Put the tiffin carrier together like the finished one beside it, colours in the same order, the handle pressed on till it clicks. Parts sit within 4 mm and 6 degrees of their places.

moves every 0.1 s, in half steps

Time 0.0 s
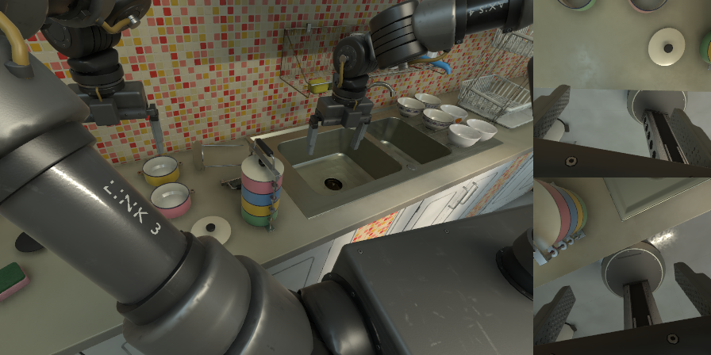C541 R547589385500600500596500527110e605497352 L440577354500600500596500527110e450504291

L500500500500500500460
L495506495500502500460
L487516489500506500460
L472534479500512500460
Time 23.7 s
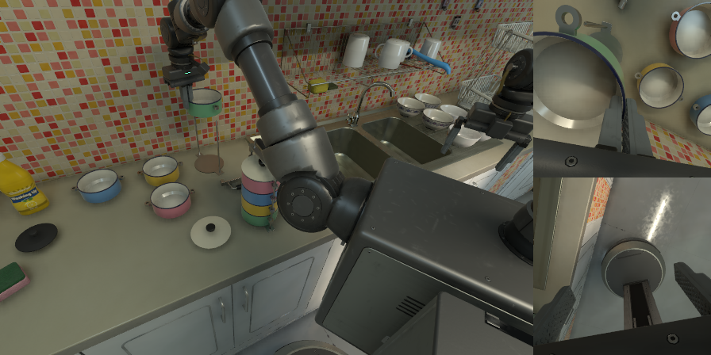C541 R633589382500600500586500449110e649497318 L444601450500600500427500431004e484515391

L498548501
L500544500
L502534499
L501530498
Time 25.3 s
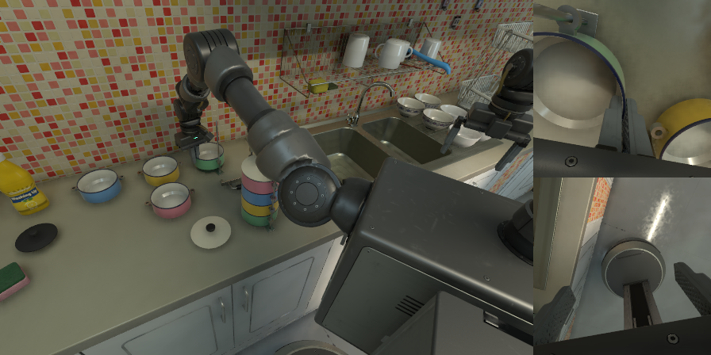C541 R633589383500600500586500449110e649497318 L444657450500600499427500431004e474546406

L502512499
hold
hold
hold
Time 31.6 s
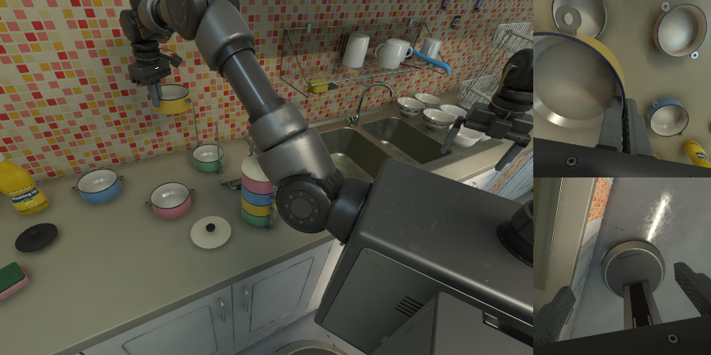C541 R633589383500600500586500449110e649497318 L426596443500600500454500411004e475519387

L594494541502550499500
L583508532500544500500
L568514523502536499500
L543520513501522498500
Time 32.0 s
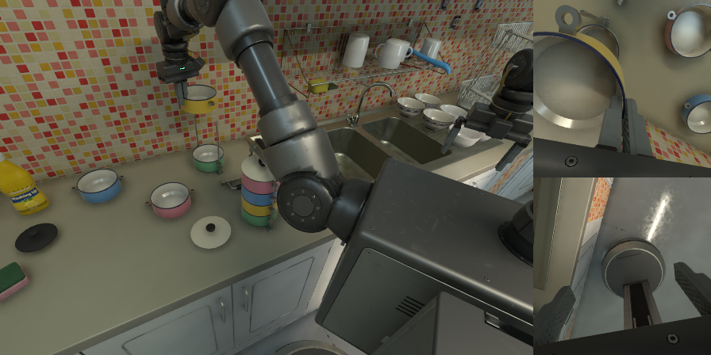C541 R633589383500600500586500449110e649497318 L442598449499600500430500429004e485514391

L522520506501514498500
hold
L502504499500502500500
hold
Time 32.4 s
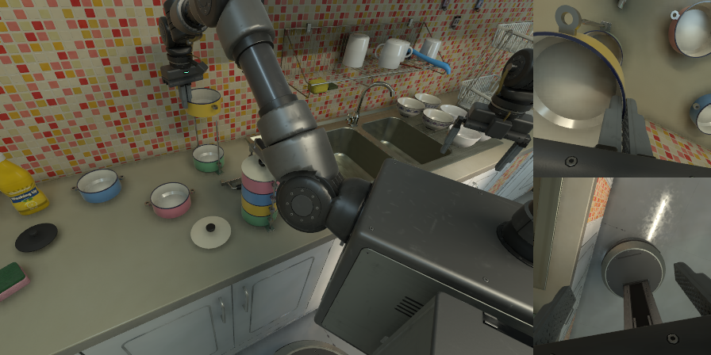C541 R633589383500600500586500449110e649497318 L443600450500600500427500432004e485514392

hold
L502520499
L502542499
L500550500
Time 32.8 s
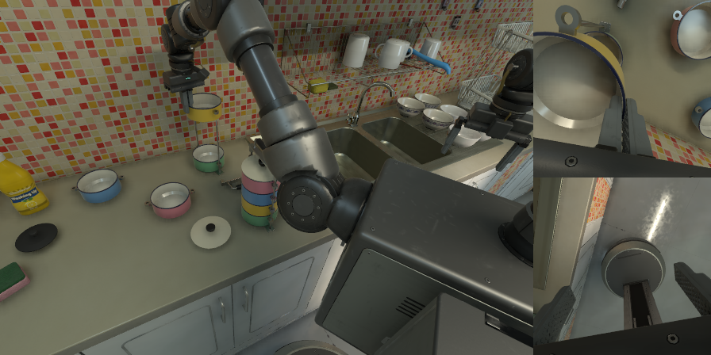C541 R633589382500600500586500449110e649497318 L444606450500600500427500432004e485516393

L501540502
L502530499
L501528498
L501538498
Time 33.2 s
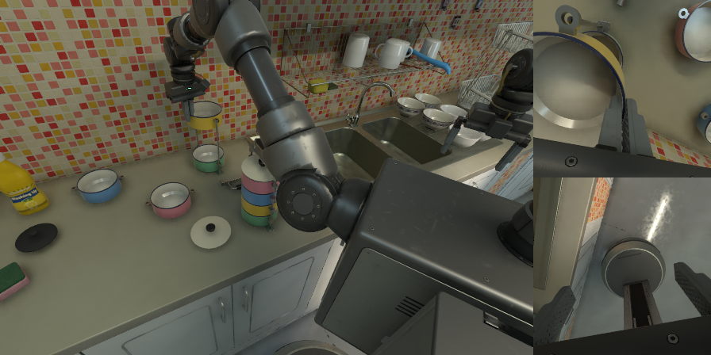C541 R633589382500600500586500449110e649497318 L444613450500600500427500432004e484519395

L502554499
L501574502
L500590500e487546530
L500594500
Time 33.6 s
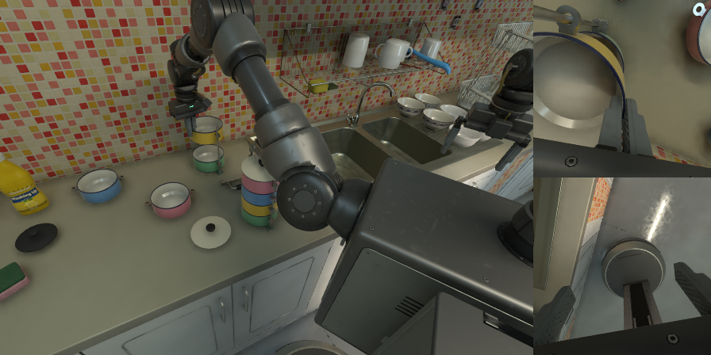C541 R633589383500600500586500449110e649497318 L444629450500600499427499432004e481526399

L499590498
L502574499
L501558498
L500538500
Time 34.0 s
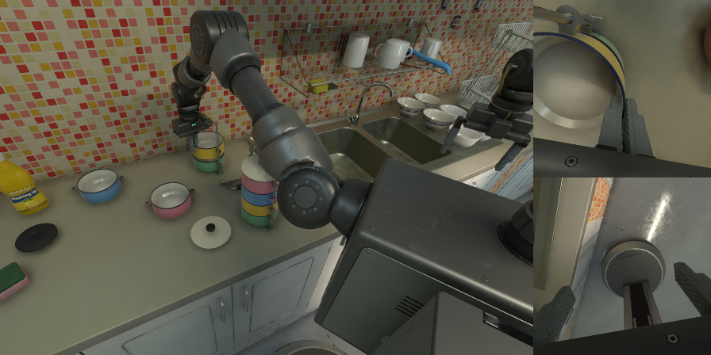C541 R633589383500600500586500449110e649497318 L444644450500600500427500432004e479536404

L500526500
L502510499
hold
hold
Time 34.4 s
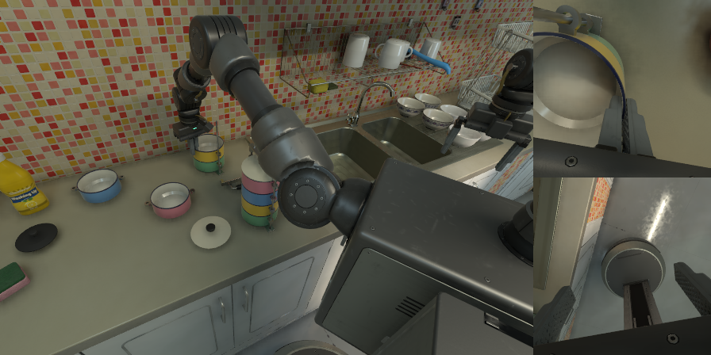C541 R633589382500600500586500449110e649497318 L444647450500600500427500432004e478538405

hold
L500500500500500500516
hold
hold
hold
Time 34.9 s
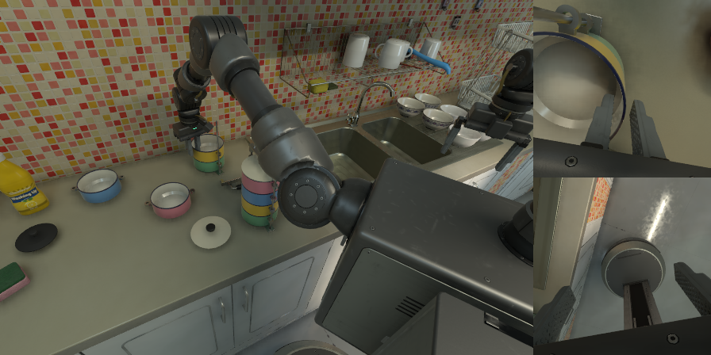C541 R633589383500600500586500449110e649497318 L444647450500600500427500432020e478538405

L500496500
L500476500
L500456500
L499450498500496500500
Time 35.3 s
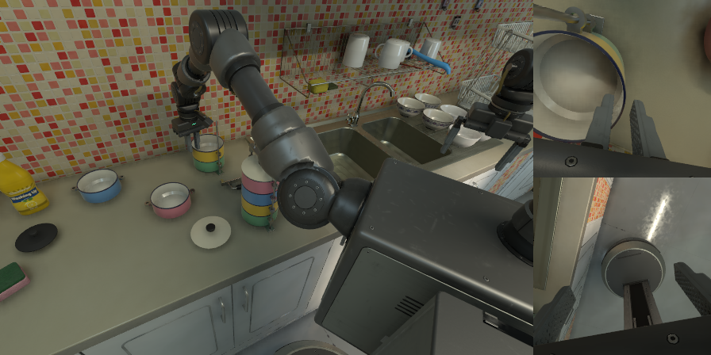C541 R633589383500600500586500449110e649497318 L444641450500600500427500431020e478535404

L496456493500492500516
L478476481498480501500
L458492466498466501500
L432508446500454500500
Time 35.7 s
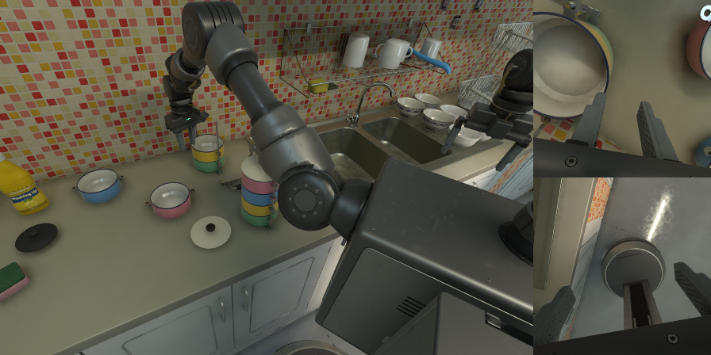C541 R633589383500600500586500449110e649497318 L438637445500600500441499419036e476531400

L411514431502448499500
L398516422500448500500e437518457
L396516420500448500500e439524458
L394514423500450500500
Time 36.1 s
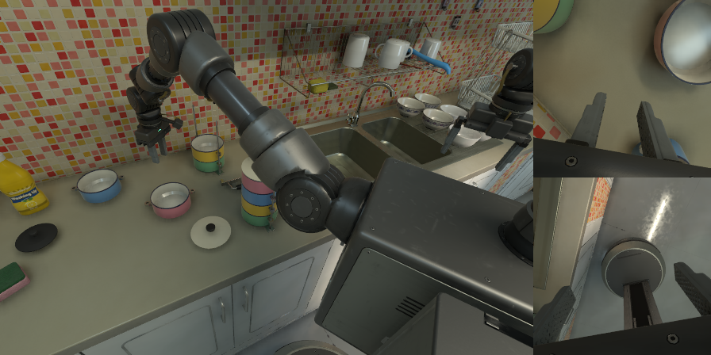C541 R633589382500600500586500449110e649497318 L417640429500600500475500403036e463535390

L392514423500450500500
L390512422500450500500
L391512424499448502500
L394510427499450502500
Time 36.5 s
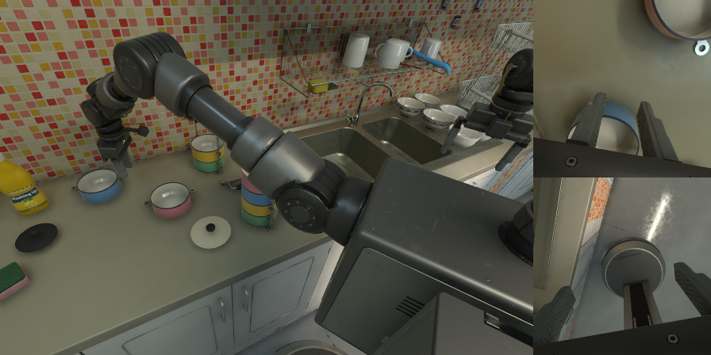C541 R633589382500600500586500449110e650497318 L395643413500600500511500401036e451543380

L399508434501450502500
L415508446500454500500
L435510459500462500500
L460514475499472502500
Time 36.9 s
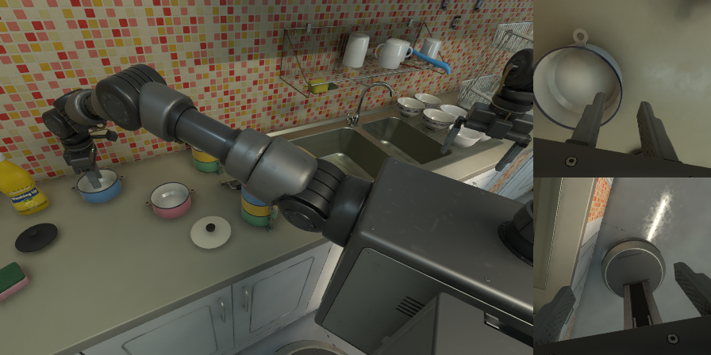C541 R633589382500600500586500449110e650497318 L378645403501600501541500409036e442556372

L482516488499482502500
L495510495
hold
L500500500
L500500500500500500500
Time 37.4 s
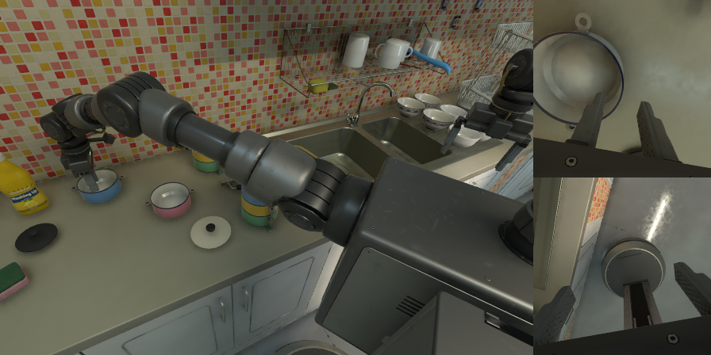C541 R633589383500600500586500449110e649497318 L377647402500600500546500411036e441560372

hold
hold
L500518500
L500536500
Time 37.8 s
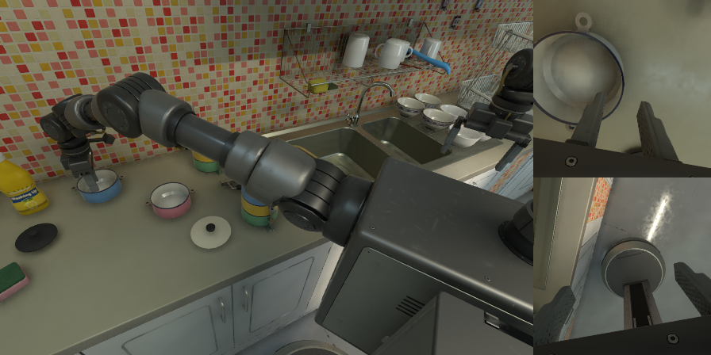C541 R633589382500600500586500449110e649497318 L377648402500600500546500411036e441561372

L500548500
L500548500
L500540500
L500528500
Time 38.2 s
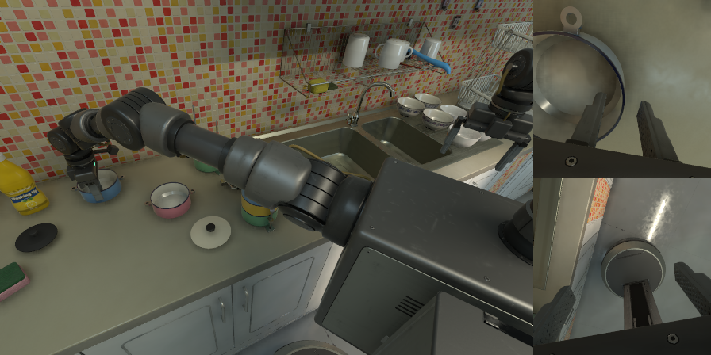C541 R633589383500600500586500449110e649497318 L377658402500600500546500411036e440568372

L500512500
hold
hold
L499498498500500500464
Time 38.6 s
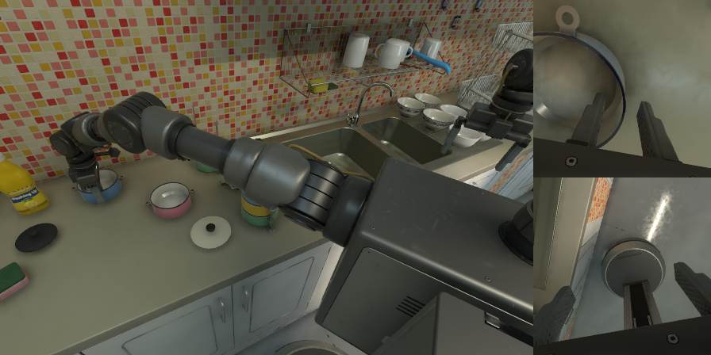C541 R633589383500600500586500449110e649497318 L377660402500600500546500411036e440570373

hold
hold
L502500499
hold
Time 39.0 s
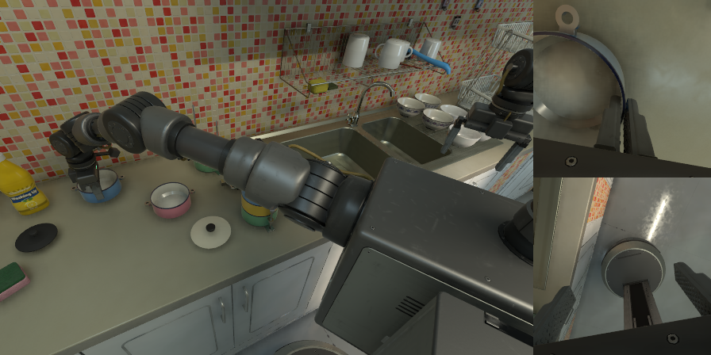C541 R633589382500600500586500449110e649497318 L377660402500600500546500411004e440570373

hold
hold
hold
L500480500
L500460500500498500500
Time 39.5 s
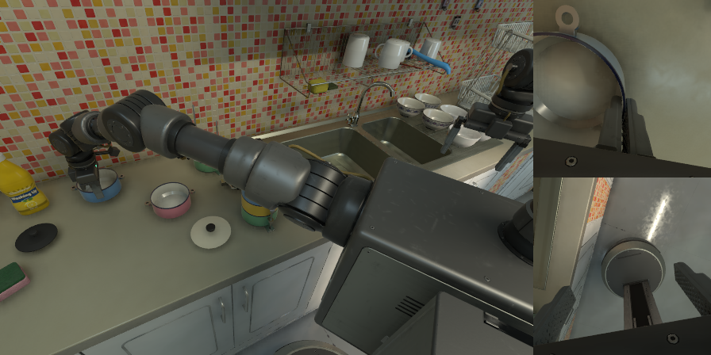C541 R633589383500600500586500449110e649497318 L377657402500600500546500411004e440569373

L502446501501490502500
L512440507500482500500
L526426520500470500500
L543414536502458499500
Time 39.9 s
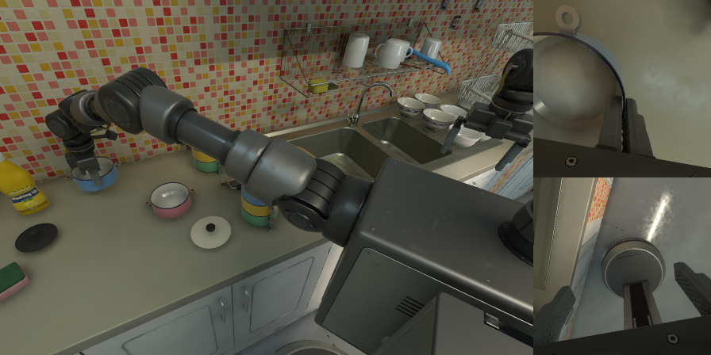C541 R633589382500600500586500449110e649497318 L380644405500600500560500420004e442558373

L562406552502450499500
L576406560502448499500
L585412564500448500500
L588416567500446500500
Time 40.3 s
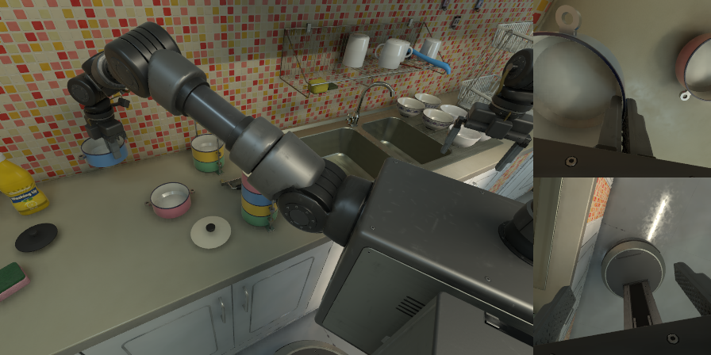C541 R633589382500600500586500449110e649497318 L396626417499600500585501448004e450540376

L591422571501446498500e549436522
L592428573501448498500
L594434572501448498500
L596436574502448499500
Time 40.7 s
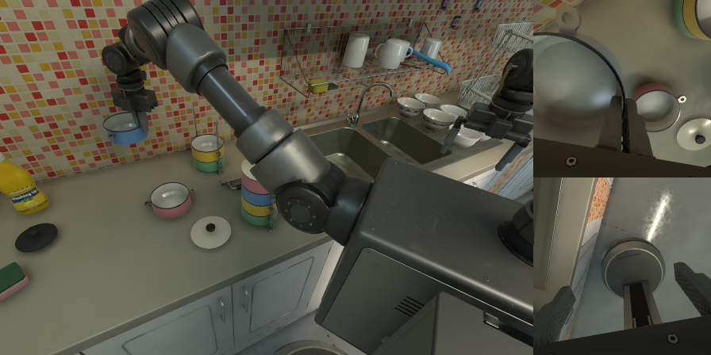C541 R633589383500600500586500449110e649497318 L415611433500600500599500483004e460528381

L599440575502448499500
L599444575500450500500
L601446576500448500500
L603452576502448499500
